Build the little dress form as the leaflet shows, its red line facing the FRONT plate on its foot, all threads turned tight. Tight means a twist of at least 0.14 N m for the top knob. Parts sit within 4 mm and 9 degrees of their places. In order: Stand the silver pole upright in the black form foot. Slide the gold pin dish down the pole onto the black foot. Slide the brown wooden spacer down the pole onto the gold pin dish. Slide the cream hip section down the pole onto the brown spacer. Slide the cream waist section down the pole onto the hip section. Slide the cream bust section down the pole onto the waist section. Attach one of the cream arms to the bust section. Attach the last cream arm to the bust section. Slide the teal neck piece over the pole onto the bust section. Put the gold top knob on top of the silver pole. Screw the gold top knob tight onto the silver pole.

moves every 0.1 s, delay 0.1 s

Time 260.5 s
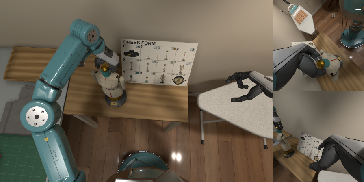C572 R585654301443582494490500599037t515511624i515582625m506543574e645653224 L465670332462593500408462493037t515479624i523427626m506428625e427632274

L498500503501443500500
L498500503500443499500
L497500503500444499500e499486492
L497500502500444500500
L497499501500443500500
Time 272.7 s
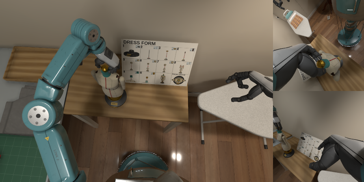C572 R585654301443582494490500599037t515511624i515582625m506543574e645652224 L465671332462592504408462504035t515479624i524428626m507429625e428633275

L499500503500444499500e490489490
L498500503500443500500
L498500503500443500500
L497500502500444500500
L497500502501444500500e502486492
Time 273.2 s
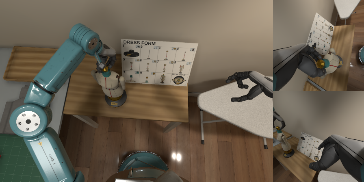C572 R585654301443582494490500599037t515511624i515582625m506543574e645653224 L465671332476592470448462423037t515479624i524427626m507427625e424628270

L497500501501444500500
L497499500500443500500e509486495
L496500499500443500500
L496500499500443500500
L497500498500444500500
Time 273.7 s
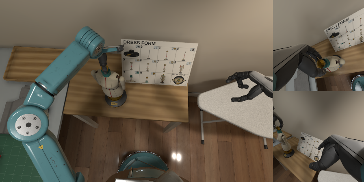C572 R585654301443582494490500599037t515511624i515582625m506543574e645652224 L464671332513593464538462416037t515479624i524427626m507427625e427621267

L498499497500444500500
L498500497500444500500
L499500497500444500500
L499501496500443501500
L500500497500448501500t500495500i500506500m500505500e515500504
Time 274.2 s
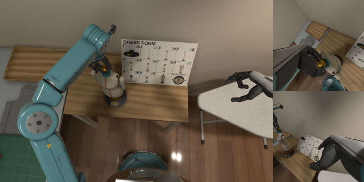C572 R585654301443582494490500599037t515511624i515582625m506543574e645652224 L464671332537592492592462488037t515479624i524427626m507427625e434620269

L501500497500460500500
L501499498500474500500t500495500i500506500m500505500
L500500499500487500500t500495500i500506500m500505500
Lt500501500i500501500m500505500
Lt501499500i500502500m500501500
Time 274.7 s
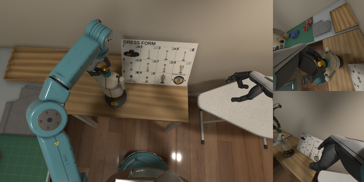C572 R585654301443582494490500599037t515511624i515582625m506543574e645652224 L464670331534593515581462544027t515475625i524433626m507433626e438620270

Lt501493499i499503499m499502499
Lt501487497i499506498m499503498
Lt501485496i499507498m499505498
Lm500505498
Lt502486497i499509498m500507498
L500500500500503501500
L499501501500513501500t501487497
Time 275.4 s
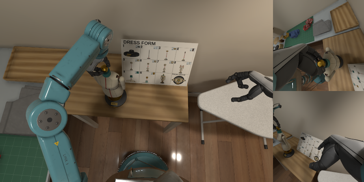C572 R585654301443582494490500599037t515511624i515582625m506543574e645652224 L464671331535593515581462544024t515473624i524434626m506434625e438620270

L499502502500525500500
L499502504499540500500e492500497
L500501504499551500500e490499496
L501501504500556500500e486500495
L502501504500557500500e484502495
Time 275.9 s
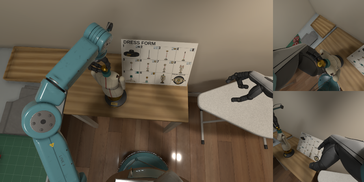C572 R585654301443582494490500599037t515511624i515582625m506543574e645653224 L464671332537593491592462487024t515474624i524435626m506435625e435620269

L502501504500557500500e484505497
L503501503500557500500e484507498
L503501502500557500500
L504501502500557500500
L504501501500557499500e488510500
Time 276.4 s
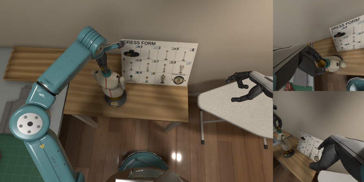C572 R585654301443582494490500599037t515511624i515582625m506543574e645653224 L464671332511592464536462415024t515474624i524435626m506435625e427623268

L504501500500557499500e491511502
L503501499500557500500e494512504
L503501498500557500500
L503501497500557499500
L503501497500557499500e503512507
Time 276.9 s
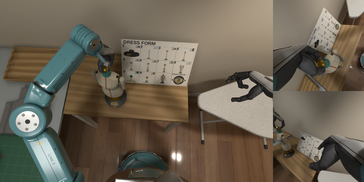C572 R585654301443582494490500599037t515511624i515582625m506543574e645652224 L465671332475592471446462425024t515474624i524435626m506435625e424629270

L502501497500557500500
L501501496500555500500
L501501497499545500500
L500501498499530500500t500490498i499505499m500503499e508502504
L500501499499505500500t500497500i500502500m500501500
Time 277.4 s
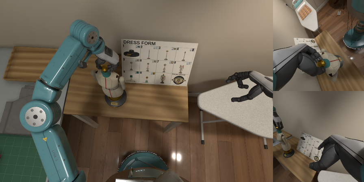C572 R585654301443582494490500599037t515511624i515582625m506543574e645653225 L465671332462593502407462497024t515474624i524435626m506435625e427635275

L500500501500482500500t500501500i500499500m500499500
L499501503500463500500t500501500i500499500m500499500
L498501503500451500500t501502500i500498500m500498500e490492492
L498500503500446500500t501502500i500497500m500497500
L498499503501446500500t501505500i500493500m500494500
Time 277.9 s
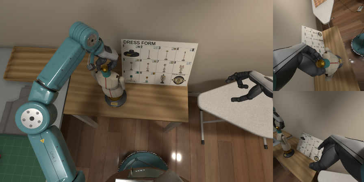C572 R585654301443582494490500599037t515511624i515582625m506543574e645653224 L465671332466592483421462452029t514476625i524433626m506433626e425633273

L498499503501446500500t500503500e497487492
L497500502500446500500i500496500
L497499501500446499500
L497500500500448500500t500494500i500506500m500504500e504488494
L497500500501457500500t500493500i500508500m500506500
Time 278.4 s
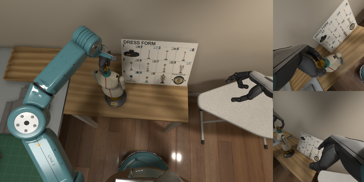C572 R585654301443582494490500599037t515511624i515582625m506543574e645653224 L464671332495592462495462408038t515480625i524427626m506428626e424627269

L498500500501470500500t500493500i500508500
L499500500500484500500t500494499i500508499m500506499
Lt501499499i499503499m500506499
Lt502494499i499504499m500502499
Lt502489497i499506498m500503498
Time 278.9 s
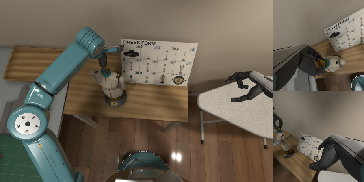C572 R585654301443582494490500599037t515511624i515582625m506543574e645652224 L464671332509593463530462412026t514475625i524435626m506435626e425624268

Lt502483496i499508498m500504498
Lm500505498
Lt502486497m500506498
hold
L500498500
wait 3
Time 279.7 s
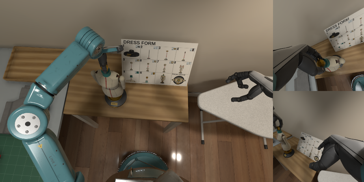C572 R585654301443582494490500599037t515511624i515582625m506543574e645652224 L464671332509593463529462412024t515473624i525434626m506434625e426624268

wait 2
L500500501500503500500t502483495i498511497m500508497
L500500501500506500500t503473491i497515495m499512495
L501500500501510500500t504468488i497518494m499515494
L501500500501513500500i497519494m499515494
L501500500500515500500t504468487e498502500
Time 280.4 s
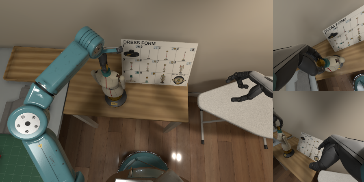C572 R585654301443582494490500599037t515511624i515582625m506543574e645652224 L464671333506593463522463410022t515472624i524435626m506434625e425624268

L501500500500515500500
L501500500500515500500
L501500500500515500500
L501500500500515500500
L501500500500515500500
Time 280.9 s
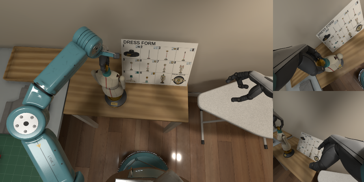C572 R585654301443582494490500599037t515511624i515582625m506543574e645653224 L464671333496593463497463407022t515471624i525435626m506435625e424626269

L501500500500515500500
L501500499500515500500e500499500
L501500499500515500500
L501499499500515500500
L501499500500515500500
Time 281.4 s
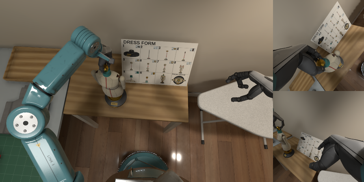C572 R585654301443582494490500599037t515511624i515582625m506543574e645652224 L465671332486593466472463412022t515471624i525435626m506435625e423627269

L501499500500515500500
L501499500500515500500
L501499499500515500500
L501499499500515500500
L502499499500515500500i496520493
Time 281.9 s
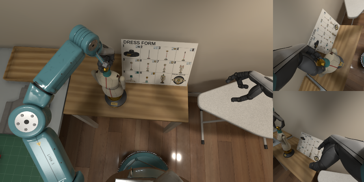C572 R585654301443582494490500599037t515511624i515582625m506543574e645652224 L465671332477593471449463422022t517471624i525435626m506435625e423629270

L501499500500512500500t501469488
L501499500500508500500
L501499500500505500500
L501499499500505500500t499469487
L501499499500505500500
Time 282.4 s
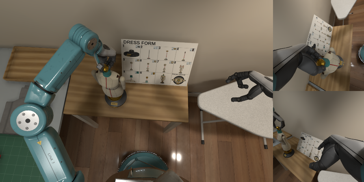C572 R585654301443582494490500599037t515511624i515582625m506543574e645652224 L465671332472593475436463433021t518471624i524434626m506436625e423631271

L500499500500506500500
L500500500500500500500t498469487
hold
hold
hold
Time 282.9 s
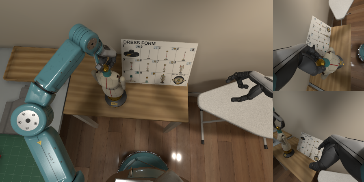C572 R585654301443582494490500599037t515511624i515582625m506543574e645652224 L465671332471593476434463435021t517471624i524434626m506436625e423631271

Lt497470488
Lt498473490i498518494m500512495
Lt498487496i499508498m500506498
Lt501500500i500499500m500499500
Lt500501500
Lt500501500i499498500m500498500
Lt499502500i499498500m500498500
Lt499503500i499497500m500496500
Lt498507500i500493499m500492500
Lt498505500i500495499m501494500
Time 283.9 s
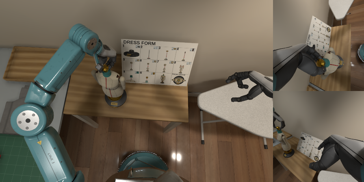C572 R585654301443582494490500599037t515511624i515582625m506543574e645652224 L465671332471593476434463435029t517475625i524431626m506432625e423631271

Li500498499m501498500
hold
Lm500501500
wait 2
Lt500498500m500501500
L501500500t500495500i500505500m500505500
hold
Lt499495500m500505500
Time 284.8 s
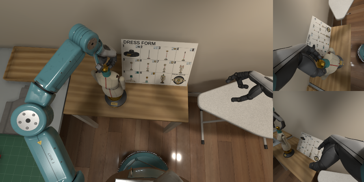C572 R585654301443582494490500599037t515511624i515582625m506543574e645652224 L465671332471593476434463435035t516478625i524428625m506429625e423631271

Lt499495500i500505500m500505500
Lt500498500m500505500
L500500499499502500500t500501500i500505500m500501500
L500500499499504500500t501493498i500502499m500503498
L500500500500507500500t501479494i499507498m500508496
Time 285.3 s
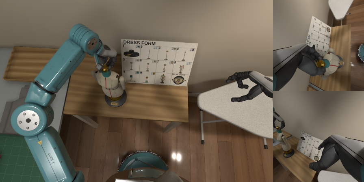C572 R585654301443582494490500599037t515511624i515582625m506543574e645652224 L465671332471593476433462436027t515476625i524434626m506434626e423631272

L500499500500508500500t503468489i498512496m499514494
L500499499500509500500t503467487i498515495m499516493
L501499499500510500500t502469488
L501499499500510500500i498516495
L501499499500510500500t500471488
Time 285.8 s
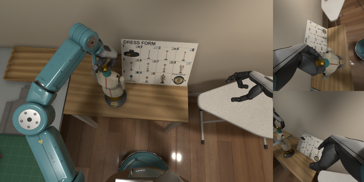C572 R585654301443582494490500599037t515511624i515582625m506543574e645652224 L465671332468593480424462446021t518471624i524434625m506434625e424632272

L501499499500510500500
L501499500500509500500
L501499500500507500500t497471489
L501499500500505500500
L501499499500504500500
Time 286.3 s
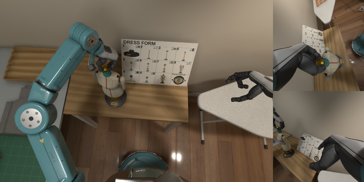C572 R585654301443582494490500599037t515511624i515582625m506543574e645652224 L465671332465593486417462459021t520470624i524434625m506435625e424633273

L500499499500504500500t495472488
L500499500500504500500
L500499500500504500500
L501499499500506500500t493472489
L501499499500509499500
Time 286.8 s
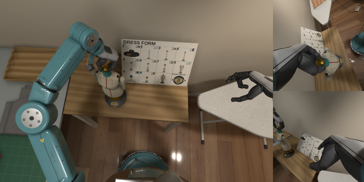C572 R585654301443582494490500599037t515511624i515582625m506543574e645652224 L465671332464593488415462464020t520470624i524434625m505435625e425634273

L501499499500510499500
L501499499500510500500e504498502
L501499499499511500500
L501499499499511500500t492472488
L500499499500510500500
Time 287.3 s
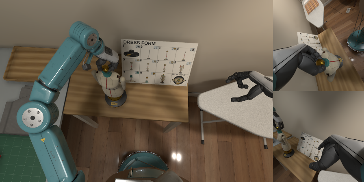C572 R585654301443582494490500599037t515511624i515582625m506543574e645652224 L465671332463593494410462478020t520470624i524434625m505435625e426634274

L500499499500510500500
L500499499500511500500t490473488
L501499499500511500500
L501498499499511500500
L500498499499510500500
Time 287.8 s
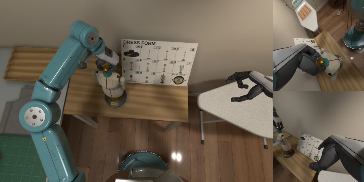C572 R585654301443582494490500599037t515511624i515582625m506543574e645652224 L465671332462593501408462494020t520469623i524434625m505435625e426635275

L501498499500508500500t488474489i498517494
L501498498500505500500
hold
L501498499499503500500
Lt487474489m501515493
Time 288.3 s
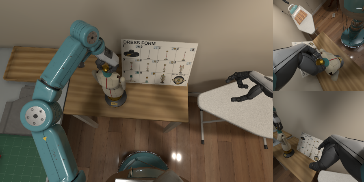C572 R585654301443582494490500599037t515511624i515582625m506543574e645652224 L465672332463593505407463502019t520469623i525434625m504436625e427636275

L501498499499503500500
hold
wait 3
L501497498
L501497497
hold
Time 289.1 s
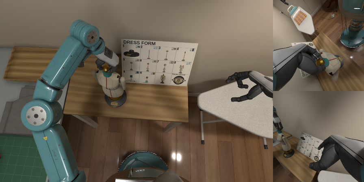C572 R585654301443582494490500599037t515511624i515582625m506543574e645652224 L465672332463593505407463504019t519469623i525434625m504436625e427636275

hold
hold
L501497498499500501500
L501497498499498501500
L501497499499495500500
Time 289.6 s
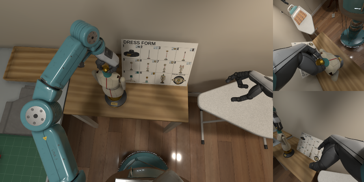C572 R585654301443582494490500599037t515511624i515582625m506543574e645652224 L465671332463593504407462503019t519469624i525434625m504436625e427636275

L501497499500493500500
L501497499500492500500e500494498
L501497499499492500500
L501497499499492500500
L501497500499492500500
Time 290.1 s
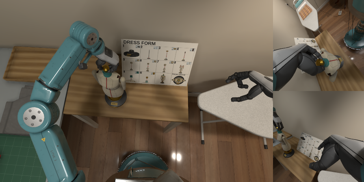C572 R585654301443582494490500599037t515511624i515582625m506543574e645652224 L465671332463593499408463489019t516469624i525435625m504435625e426634274

L500497500499493501500t490474489m502517493
L500497500499495501500
L501497499m501516494
L501497499499500500500
hold
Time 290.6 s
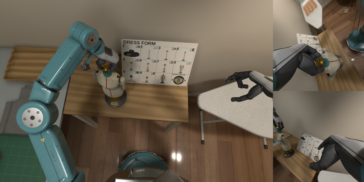C572 R585654301443582494490500599037t515511624i515582625m506543574e645652224 L465671332463593495409463480020t513469624i526436625m505434625e425634274

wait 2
Lt494474489i496515494m501517493
hold
L501497499499499501500
L501498499499497501500t495474489i496515494m501516494
L501499499499495500500
L500499499499492500500
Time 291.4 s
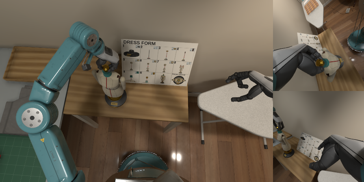C572 R585654301443582494490500599037t515511624i515582625m506543574e645652224 L465671332463593494410463476019t512469624i525437625m505434625e425634273

L500499500499490501500
L499499500499489501500
L500499500498489501500t499474490
L499499500498489501500
L500499500499490501500t503474490
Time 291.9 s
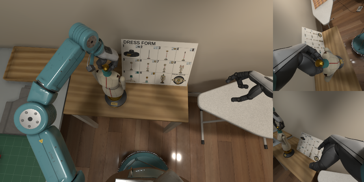C572 R585654301443582494490500599037t515511624i515582625m506543574e645652224 L465671332465593487416463460019t508469623i525438624m506433625e424634273

L499499500499492501500t504474490m500519493
L500499499499495500500
Lt506473490m500517494
hold
Lt508473490i496514495m500518493
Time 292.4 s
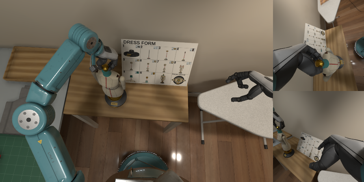C572 R585654301443582494490500599037t515511624i515582625m506543574e645652224 L465671332467593484421464451019t507469623i525438624m506433625e423633272

hold
hold
Lt508473489
L499500500
L499501500499500501500
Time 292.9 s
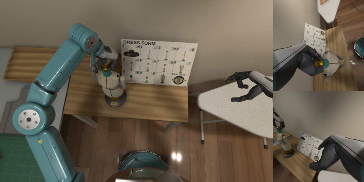C572 R585654301443582494490500599037t515511624i515582625m506543574e645652224 L465671332467593484421463451020t509470624i524438625m507433625e423633272

Lt508472489
hold
Lt509471489m499516494
hold
hold
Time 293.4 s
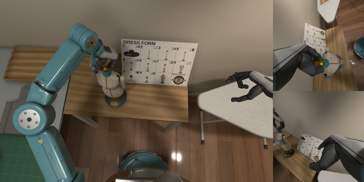C572 R585654301443582494490500599037t515511624i515582625m506543574e645652224 L465671332467593484421463452020t511471624i524437625m507434625e423633272

hold
Lt509470489i497515494
hold
L499500499
L498500499t507477493i498512496m499512496
